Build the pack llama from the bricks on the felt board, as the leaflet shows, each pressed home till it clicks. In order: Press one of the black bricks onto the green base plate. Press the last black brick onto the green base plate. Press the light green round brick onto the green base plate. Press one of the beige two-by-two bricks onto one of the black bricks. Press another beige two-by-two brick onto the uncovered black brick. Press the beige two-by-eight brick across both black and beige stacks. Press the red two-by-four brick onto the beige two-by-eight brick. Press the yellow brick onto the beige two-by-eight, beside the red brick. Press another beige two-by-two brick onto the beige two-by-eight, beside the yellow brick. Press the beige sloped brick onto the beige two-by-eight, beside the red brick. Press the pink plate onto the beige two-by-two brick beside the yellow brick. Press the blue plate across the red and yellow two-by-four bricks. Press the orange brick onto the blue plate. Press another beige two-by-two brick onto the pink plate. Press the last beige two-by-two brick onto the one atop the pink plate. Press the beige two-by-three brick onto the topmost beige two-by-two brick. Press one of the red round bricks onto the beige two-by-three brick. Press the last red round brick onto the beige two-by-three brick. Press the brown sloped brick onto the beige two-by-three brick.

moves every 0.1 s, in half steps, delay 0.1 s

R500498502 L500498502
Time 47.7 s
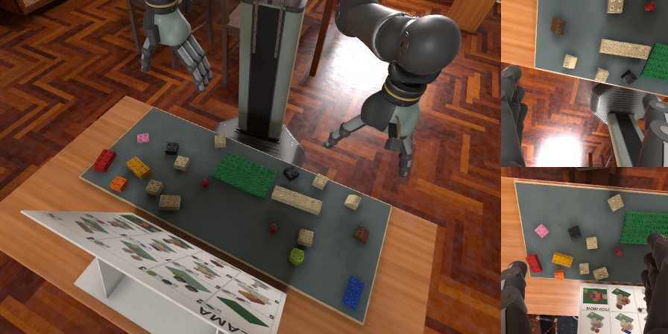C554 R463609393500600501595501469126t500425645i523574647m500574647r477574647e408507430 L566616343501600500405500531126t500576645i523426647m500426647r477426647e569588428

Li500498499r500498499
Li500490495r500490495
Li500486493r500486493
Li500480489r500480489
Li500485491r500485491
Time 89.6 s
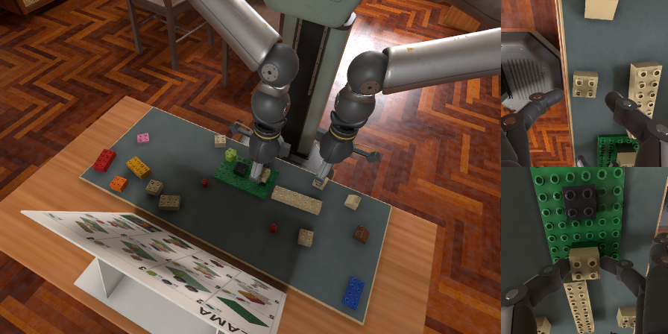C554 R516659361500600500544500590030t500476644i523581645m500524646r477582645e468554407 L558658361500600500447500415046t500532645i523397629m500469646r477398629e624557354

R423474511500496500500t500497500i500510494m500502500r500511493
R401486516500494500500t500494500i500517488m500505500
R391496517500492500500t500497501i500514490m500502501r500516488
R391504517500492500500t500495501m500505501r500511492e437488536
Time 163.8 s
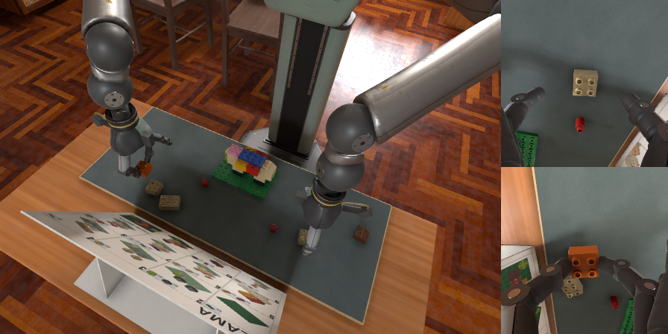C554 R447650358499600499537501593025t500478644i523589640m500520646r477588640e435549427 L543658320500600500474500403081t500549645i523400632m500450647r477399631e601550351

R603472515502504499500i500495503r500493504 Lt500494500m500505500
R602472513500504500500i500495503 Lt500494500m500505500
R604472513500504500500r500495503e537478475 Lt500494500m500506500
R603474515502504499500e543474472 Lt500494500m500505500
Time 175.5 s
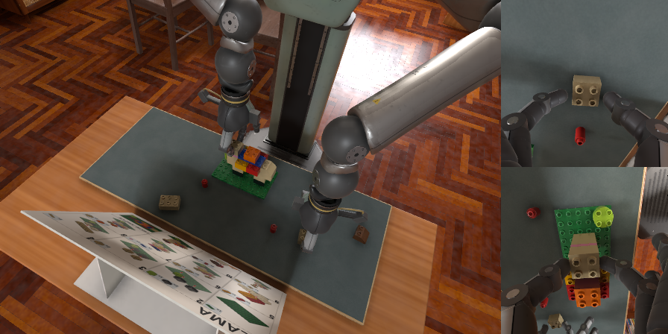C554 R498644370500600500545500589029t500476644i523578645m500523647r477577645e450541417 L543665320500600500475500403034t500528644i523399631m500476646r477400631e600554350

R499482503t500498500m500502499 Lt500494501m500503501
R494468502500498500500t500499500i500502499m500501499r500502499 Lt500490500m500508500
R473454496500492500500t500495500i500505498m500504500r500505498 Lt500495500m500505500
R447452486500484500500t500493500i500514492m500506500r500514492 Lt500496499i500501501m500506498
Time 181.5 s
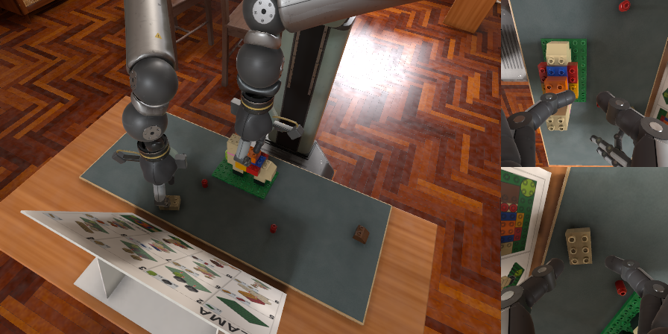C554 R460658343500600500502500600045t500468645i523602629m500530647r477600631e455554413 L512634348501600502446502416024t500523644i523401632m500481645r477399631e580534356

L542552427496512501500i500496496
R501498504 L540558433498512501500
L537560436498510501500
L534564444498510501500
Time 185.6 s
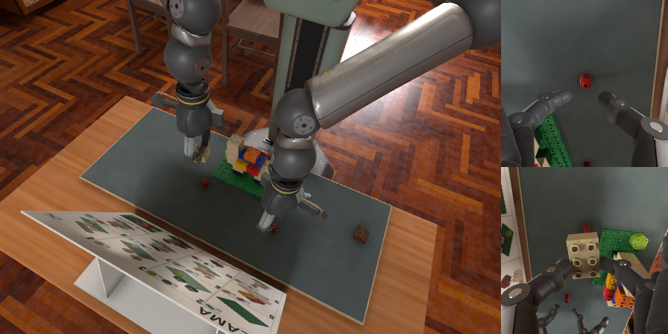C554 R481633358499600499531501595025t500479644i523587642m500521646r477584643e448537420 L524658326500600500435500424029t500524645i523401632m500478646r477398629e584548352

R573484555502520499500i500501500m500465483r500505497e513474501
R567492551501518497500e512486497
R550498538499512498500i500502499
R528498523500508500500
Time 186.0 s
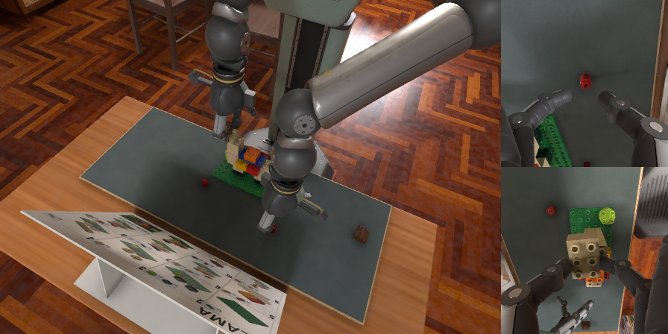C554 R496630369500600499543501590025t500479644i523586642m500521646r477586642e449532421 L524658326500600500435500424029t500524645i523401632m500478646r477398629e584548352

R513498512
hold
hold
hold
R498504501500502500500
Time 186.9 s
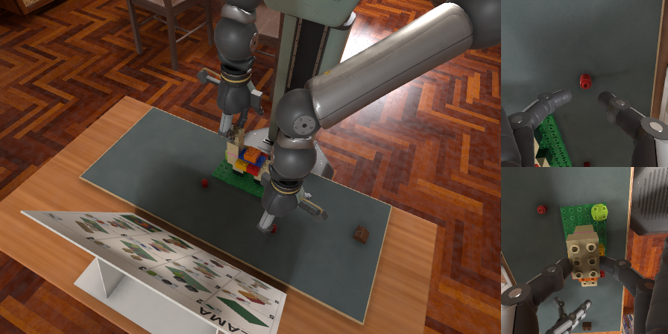C554 R498632370500600500547500588025t500479644i523588640m500521646r477588641e450533420 L524658326500600500435500424029t500524645i523401632m500478646r477398629e584548352

R501510502
R501510502
R500512504
R500516504
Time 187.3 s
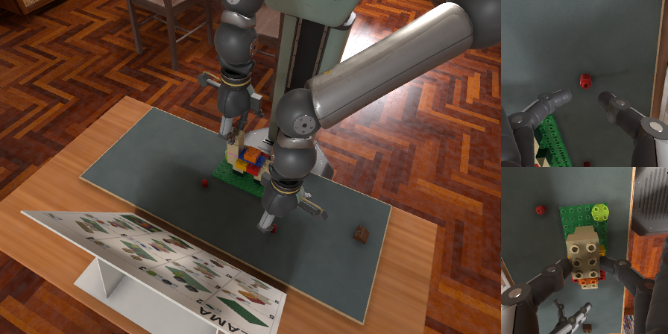C554 R498634370500600500547501588025t500479644i523588640m500521646r477588641e450534419 L524658326500600500435500424029t500524645i523401632m500478646r477398629e584548352

R499516503
R500514504
hold
hold
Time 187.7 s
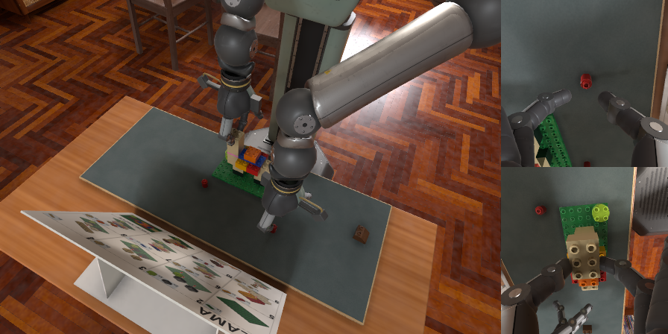C554 R498635370500600499547501588025t500479644i523588640m500521646r477588641e450535419 L524658326500600500435500424029t500524645i523401632m500478646r477398629e584548352

R499508503t500511496m500482494 L500508500
R499504503t500501500m500499500 L500518500t500499500i500497497m500501500
R501502502t500499500m500500501 L501528502t500498500m500503500
R501500504m500500501 L501530502t500493498i500499499m500512497r500503503
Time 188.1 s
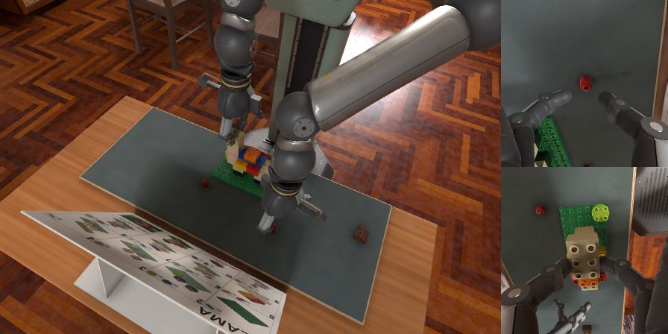C554 R498634370500600500547500588027t500477644i523588640m500523646r477588641e450535419 L524661326500600500435500424028t500524645i523401633m500478646r477398629e583550352

R500498504t500499500m500500499 L501522502t500498500i500496496m500502500r500499500
R500494504t500499500m500500499 L501514504t500497501m500502501
R500484504t500495500i500501499m500504499 Lt500498501m500501501r500499499
R496470501t500497500i500505497m500502500r500505497 Lt500497501m500503501
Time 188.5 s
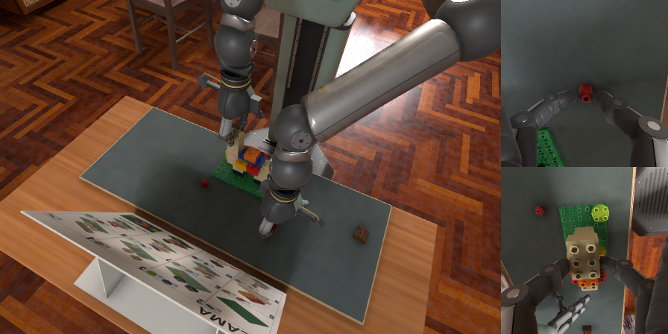C554 R498634370500600500547500588030t500476645i523588640m500524646r477588641e450534420 L524666326500600500435500424020t500520645i523402633m500483646r477398629e582553352

R479454502500492500500t500497500i500505496m500502500r500505496 Lt500495500m500504500
R458450502500482500500t500501500i500513489m500499500r500514489 Lt500495500m500504500
R430480502500474500500t500502500i500511491m500498500 L499486503t500495500m500505500
R413522502500470500500t500508498i500505497m500489497r500505496 L498470505t500495498i500496497m500509497r500499499
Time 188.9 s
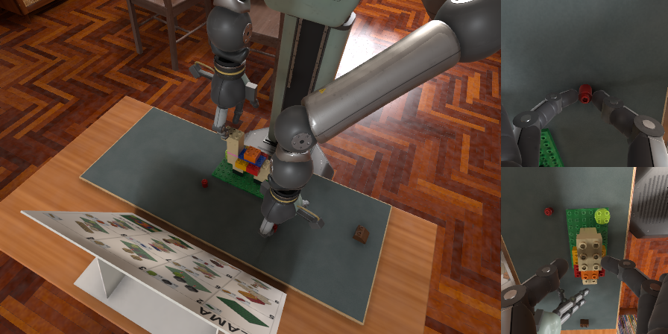C554 R492625370500600500539501592034t500473645i523597634m500525646r477597634e445529425 L524665326500600500435500424013t500517645i523402633m500486647r477399631e583552352

R409550499500468500500t500502500i500504497m500499500r500503497e463518521 L492448512499498498500t500487494i500499499m500522489r500502501
R414560500500468500500t500504499i500500499m500495499e469526514 L488430524499494498500t500479489i500503502m500532480r500505504
R419564502498468501500t500498501i500501499m500503502e472530511 L481418540500492500500t500479489i500506505m500532480r500506505
R422566503498470501500 L475416551500490500500t500478489i500506505m500533481r500505504
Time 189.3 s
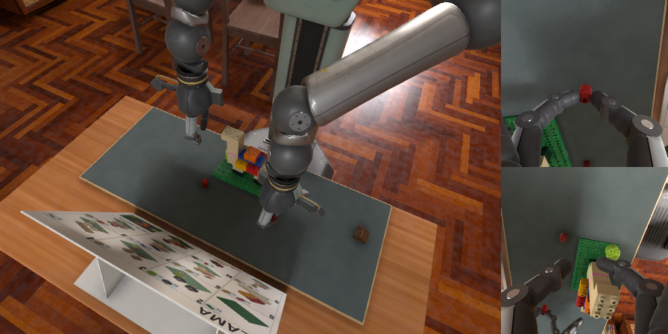C554 R473636370500600500516500599025t500477644i523601631m500520645r477601630e438534429 L522653329500600499437500422009t500515644i523403634m500488646r477405636e584544353

R425564502498470501500 L472416559500488500500i500507505r500504502
R435556500500474500500 L470422559502488499500r500503502
R451540500500482500500 L467426563502488499500r500502502
R470524501498488501500 L463432569502490499500t500479490i500505503r500505503
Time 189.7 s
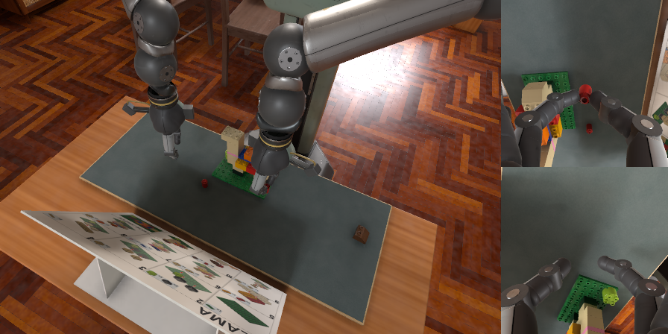C554 R458650370500600500496500600029t500476645i523602629m500522647r477602629e434540430 L516636341500600500444500417009t500515644i523410639m500488646r477410639e583535355

R487510501e494516500 L460444578500490500500i500506503r500503502e464468518
L458458583500488500500r500501500e455460527
L457476582502488499500i500505502r500496497e452470525
R501498504 L460490574502492499500i500505502
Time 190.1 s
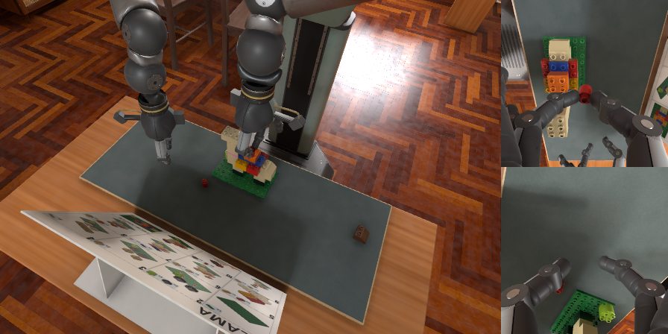C554 R455652370500600500492500600029t500475645i523602629m500522647r477602629e432542431 L506625357500600499451499413009t500515644i523416642m500488646r477416643e575527360

R501498502 L472496554500494500500i500505503
L484498534
L493500516
hold
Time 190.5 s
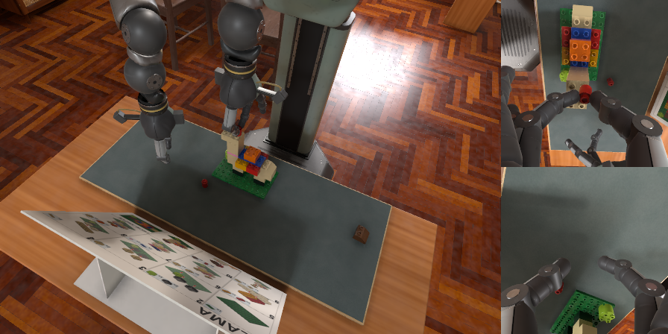C554 R455652370500600499492501600029t500475645i523602629m500522647r477602629e432542431 L501625367500600499455500411009t500515644i523421645m500488646r477416643e570527362

hold
L503498501i500499499
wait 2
L503498501i500501500
hold
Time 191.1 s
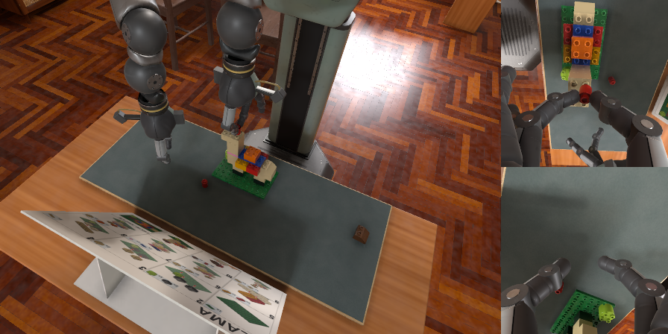C554 R455652370500600499492501600029t500475645i523602629m500522647r477602629e432542431 L501625368500600500454500411009t500515644i523422645m500488646r477416643e570527362

hold
L502502499506500498500
L502504499509500496500
L500506500509500496500
L500506500506500498500
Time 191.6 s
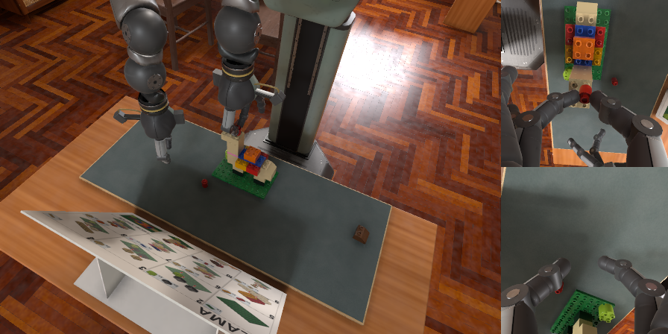C554 R455652370500600499492501600029t500475645i523602629m500522647r477602629e432542431 L500626367502600505454505411009t500515644i523423645m500488646r477416643e569529361

L502506499
L503508501
L503510501
L503510501
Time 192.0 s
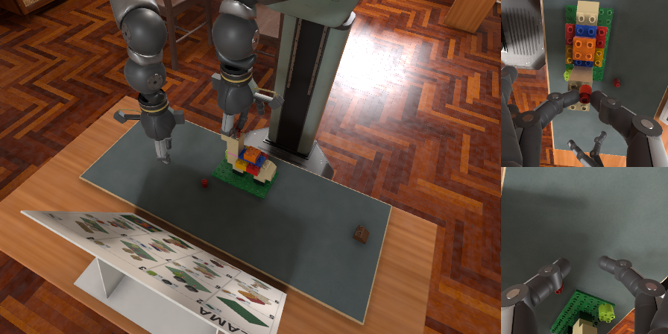C554 R455652370500600499492501600029t500475645i523602629m500522647r477602629e432542431 L500628367503600506454506411009t500515644i523423645m500488646r477416643e569530361

L501508502
L501506502
L503506501
hold
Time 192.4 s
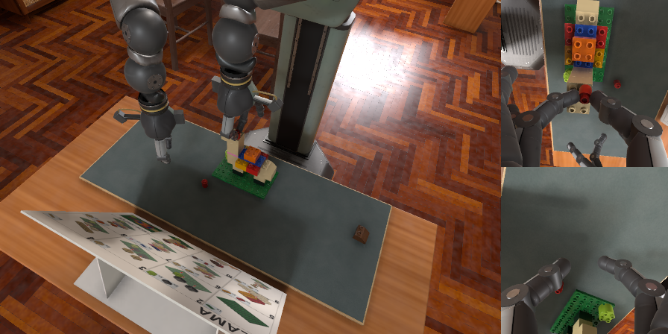C554 R455652370500600499492501600029t500475645i523602629m500522647r477602629e432542431 L500629367503600506454506411009t500515644i523423645m500488646r477416643e568531361

hold
L503498501
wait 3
Lt500482492m500529485r500495497
Lt500492497m500513495r500498499
L503500501t500501500m500501500r500501500
Lm500499500r500502501
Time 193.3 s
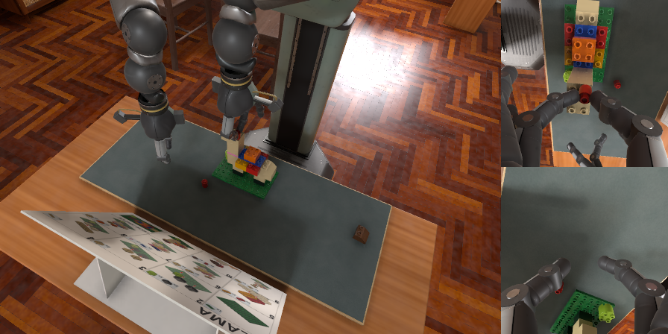C554 R455652370500600499492501600029t500475645i523602629m500522647r477602629e432542431 L500629367503600506454506411010t500515644i523423645m500487646r477414642e568531361

Lt500501500
hold
Lt500502500i500495498m500497500r500496498
Lt500507500i500491495m500493500r500494496
Lt500509500i500486492m500491500r500489493
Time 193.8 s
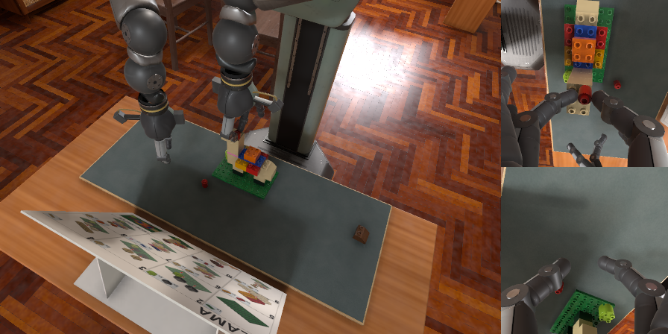C554 R455652370500600499492501600029t500475645i523602629m500522647r477602629e432542431 L500629367503600506454506411018t500519645i523418643m500483647r477413641e568531361

Lt500506500i500486492m500495500r500488491
Lt500502500i500488492
Li500490492r500492493
Li500493494
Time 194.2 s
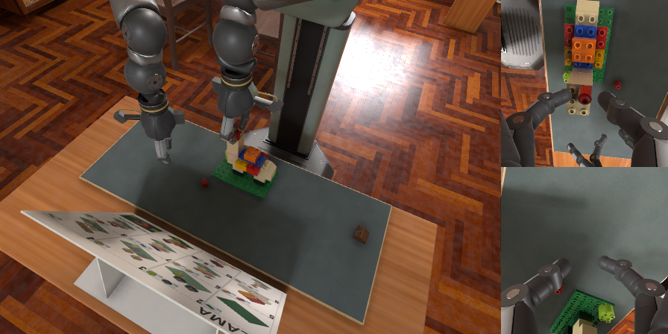C554 R455652370500600499492501600029t500475645i523602629m500522647r477602629e432542431 L500629367503600506454506411028t500524645i523403634m500478647r477402633e568531361

Li500494496r500496497
hold
Lr500499499
L503496501
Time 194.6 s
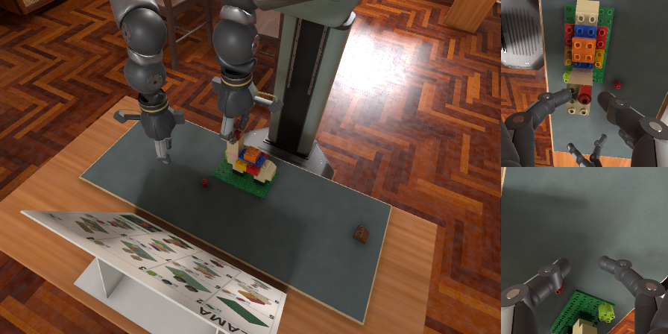C554 R455652370500600499492501600029t500475645i523602629m500522647r477602629e432542431 L500629367503600506454506411028t500524645i523398630m500478647r477398629e568531361

L504488500i500499499
R503498501 L508478499500498500500t500501500m500499500
R512500497 L526480490500480500500t500503500m500497500
R524504490 L550492474500458500500t500501500m500499500e550498485
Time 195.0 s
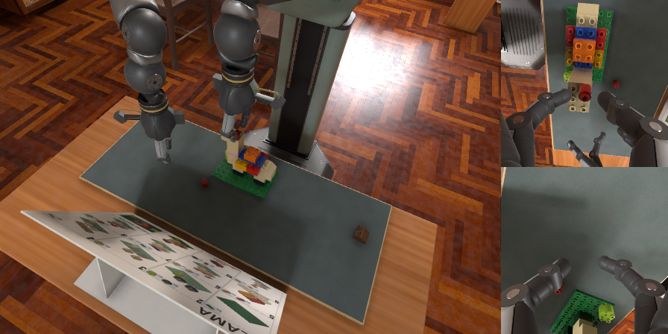C554 R455652370500600499492501600029t500475645i523602629m500522647r477602629e433542431 L503626366502600506460506409030t500525645i523399630m500477647r477398629e572530360

R547508477 L565508464498440501500t500504500m500496500e563506479
R572512465 L569520462498430501500t500501500m500499500e568520475
R583516459 L568526465500426500500t500504500m500496500e566532476
R582518461 L566528465500426500500t500506500m500494500e565532481
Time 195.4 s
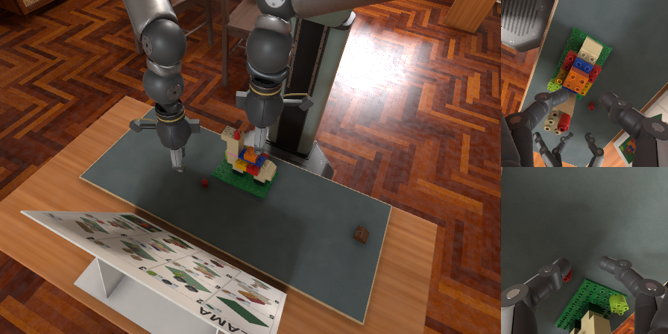C554 R466654364500600500492500600029t500475645i523602629m500522647r477602629e438544425 L515629359500600505501505400034t500527645i523399630m500475647r477398629e583531356

R564512471500500500500 L564528466498426501500
R540506482 L562526467497424499500
R519502493 L562528467499424498500
L562528467499424498500
